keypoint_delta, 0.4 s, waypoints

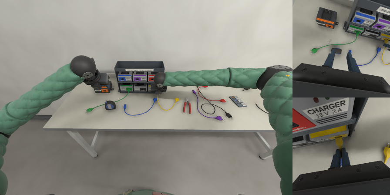R 89 553 635, 0 90 43, 100 0 0, 6. L -248 379 495, 0 85 52, 100 0 0, 36. Base. Head 0 43. Camera 604, 0 69 72, 100 0 0

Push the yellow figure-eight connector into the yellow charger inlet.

R500499513507501500494501500 L500499499 E501500
